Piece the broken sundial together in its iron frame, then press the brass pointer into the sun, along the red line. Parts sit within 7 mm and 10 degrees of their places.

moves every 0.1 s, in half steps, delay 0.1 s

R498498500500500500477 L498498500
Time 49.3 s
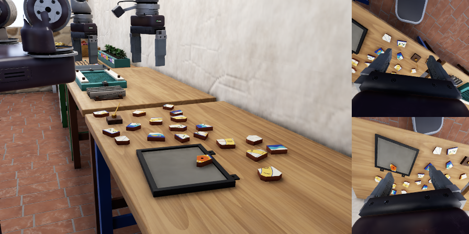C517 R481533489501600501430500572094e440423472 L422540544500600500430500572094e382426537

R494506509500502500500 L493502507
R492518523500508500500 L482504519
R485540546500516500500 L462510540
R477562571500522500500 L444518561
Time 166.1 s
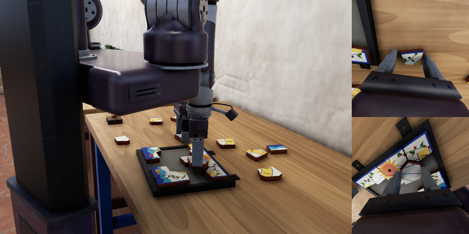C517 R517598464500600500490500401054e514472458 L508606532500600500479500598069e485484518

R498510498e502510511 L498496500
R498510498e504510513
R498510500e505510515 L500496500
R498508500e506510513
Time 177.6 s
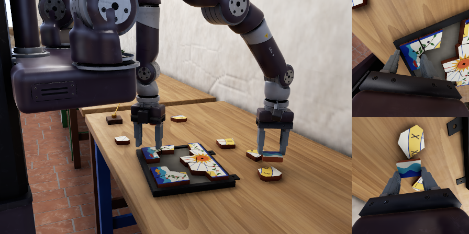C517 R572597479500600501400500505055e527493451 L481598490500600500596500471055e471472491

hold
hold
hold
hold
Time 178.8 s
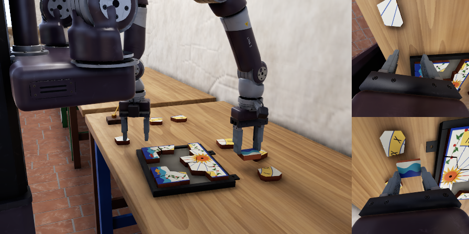C517 R547594477502600501412502453055e515478453 L465598511501600499599499513059e459471512

R367498484500416502500 L440512587504448503500
R367498482500418502500 L456514563504462503500
R367498482500418502500 L473516536502476500500
R367498482500416502500e426482513 L487520514
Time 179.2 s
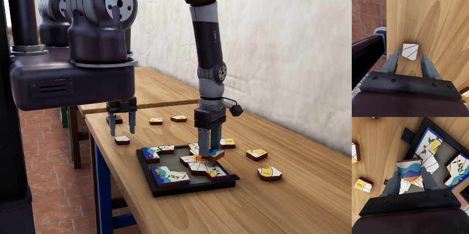C517 R516594473502600501461501408055e501471456 L453601528501600499589500546059e449475524

R369498482500416502500e423486512 L497522504
R379498482500424502500e422490506 L502516500
R395498485500432502500e427494501 L500510498
R423498488500450502500 L498506498
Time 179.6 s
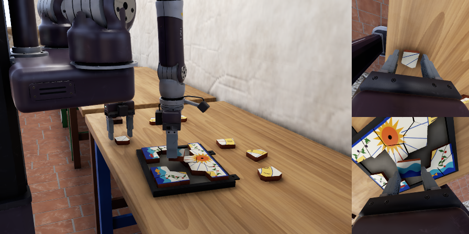C517 R491594470501600501515501401055e485469456 L453605528500600500588500547059e450479526

R451498491500470502500
R476504496 L500500498
R494510499500496500500
R500510500
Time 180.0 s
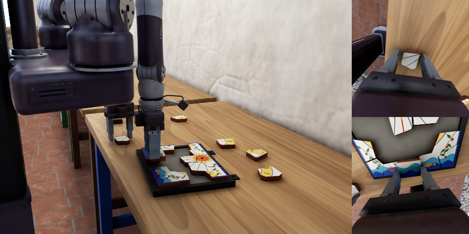C517 R484595469500600501528501404055e481470458 L453606528500600500588500547059e450479526

R500506500
hold
R500500498
hold
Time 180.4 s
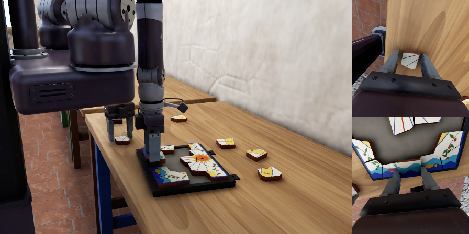C517 R484596469500600501529501404055e481471458 L453606528500600500588500547059e450479526

hold
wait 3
R500500498 L500500498
hold
hold
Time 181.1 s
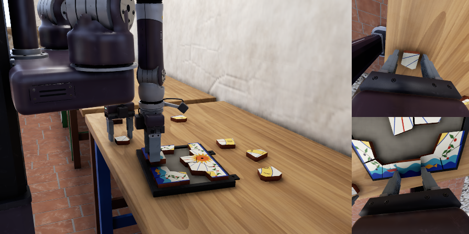C517 R485597469501600501529501404055e481471457 L453606528500600500588500547059e450479526

hold
R500498498e512496525
R500500498501500504500e500500498 L500498498e509498506
R498506498e503502494 L500496498e513498508
R496510497501500504500e532504569 Le509498506
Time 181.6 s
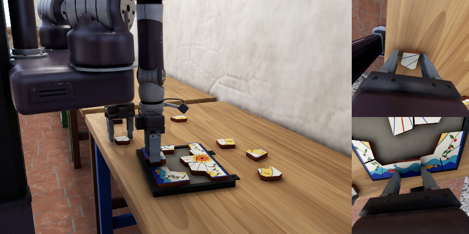C517 R485597469500600501529501404055e481472457 L453606528500600500588500547059e451479527

R498510498e528504570
R498512498e537506596 L498496498
R499516496
R499518496e533516577 L500496500
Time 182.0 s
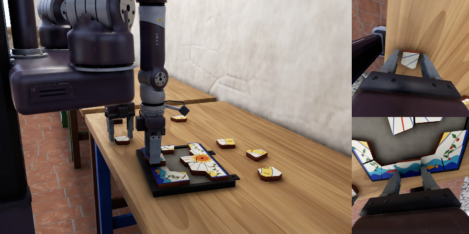C517 R484598470498600500529501404055e482473459 L453606528500600500588500547059e452479527

R497512493e533508587 L500496498502498500500
R497504495e531500595 Le506500503
Re533500598 L500500498500500500500
R494506497 L500500498
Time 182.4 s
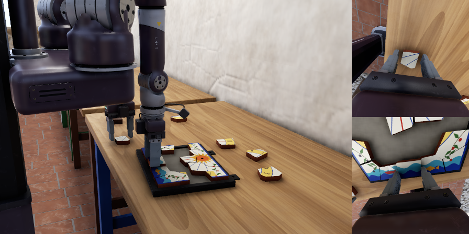C517 R485599468501600500529500404055e483473461 L453605528500600500588500547059e453478527

hold
hold
hold
hold
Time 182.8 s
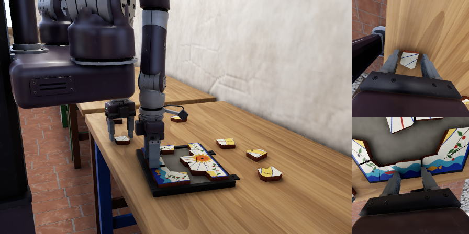C517 R484601469498600501529501404055e485474468 L453605528500600500588500547059e453478528

L498498498
R500498500500500500510 L500498500500500500469
R500498500500500500503
hold
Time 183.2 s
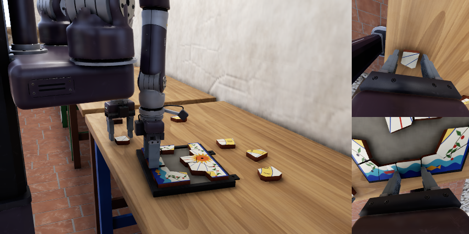C517 R484601469498600501529502404057e485474468 L453605528500600500588500547041e453478528

hold
hold
hold
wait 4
R500488498 L498482498
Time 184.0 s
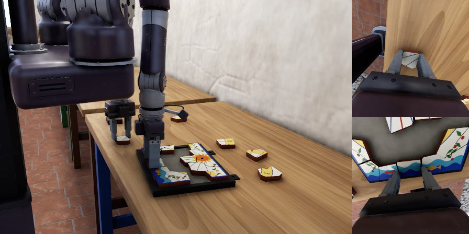C517 R484601469498600501529501404058e485474468 L453605528500600500588500547041e453478528

R501478496500502500500 L501464496500502500500
R510480488500510500500 L512456488500512500500
R525490474500520500500 L531458475500528500500
R549486456500538500500 L559466456500552500500
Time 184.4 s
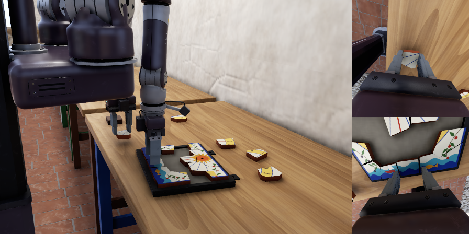C517 R488597466498600501519502402058e488471466 L458597525501600501594499534041e454471523

R568476441498554500500 L584476440500574500500
R580464431498562500500 L598488430500586500500
R582456428498564500500 L601496427500590500500
R582454428498566500500 L601500427500592500500
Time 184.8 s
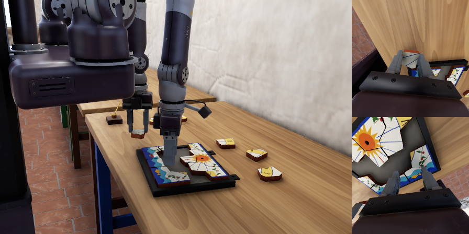C517 R502591453498600502480501402058e504464452 L476594513500600501598500482041e463469508

R582452430496568497500 L599500423498594498500
R584452430496566497500 L601502423498594498500
R584452430496566497500 L603500423498592498500
R577456437496560499500 L594500430498582500500
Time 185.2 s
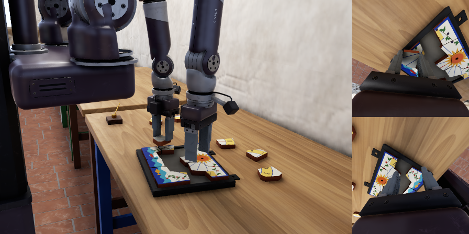C517 R521581436500600501433500426058e516455435 L500594495500600501560501420041e475471496

R569458445498554500500 L582500440498574500500
R552468463498538500500 L559500458498554498500
R533480477500524500500 L535498476498534498500
R514488490 L514504488
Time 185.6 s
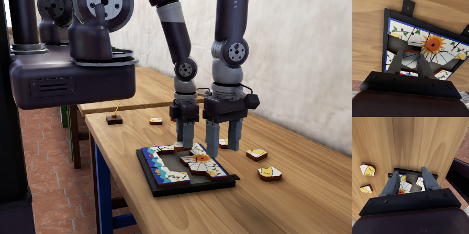C517 R531575429499600500417500444058e520450426 L511594487500600500530500405041e479475490

Re530494503 L502508498e544496494
Re533496508 L500510502500500500500e556488494
Re533496510
Re533496508 L500502500
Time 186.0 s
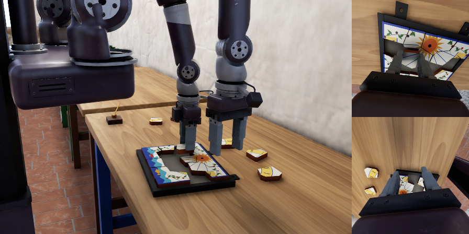C517 R531575429499600500417500444058e519449425 L511596487500600500529500404041e487474489

Re531496508 L496500499
Re531496508
Re531496508
Re531496508
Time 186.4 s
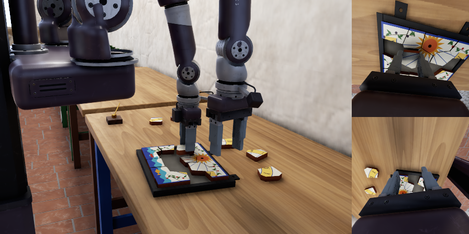C517 R531575428500600500417500444058e519449425 L511597486500600500529500404041e487474489

Re531496508
Re531496508
Re531496508
R496498501 L495498503
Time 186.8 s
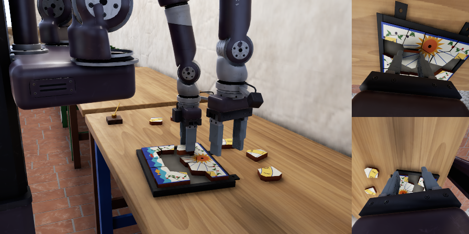C517 R531575428499600500417500444058e519449426 L511597486500600500529500404041e487474489

R495496503
Re531494510
Re531496510 L498496502
Re533496508
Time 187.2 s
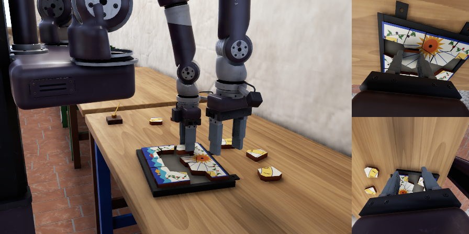C517 R531575429499600500417500444058e519449426 L511596487500600500529500404041e486474489

Re533496508
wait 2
L498500502
L496504501
L496506501
L498508502
